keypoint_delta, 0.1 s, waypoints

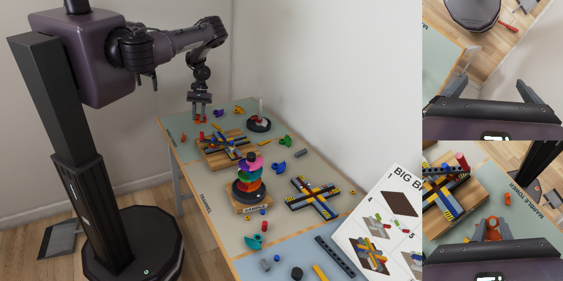R -77 713 1151, -11 89 -45, -97 -1 23, 28. L -354 665 1405, 0 100 0, -81 0 58, 110. Base. Camera 797, -1 59 81, 100 2 0

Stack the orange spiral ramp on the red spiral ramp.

R508473507540501516547501482 L500500500 B500500500
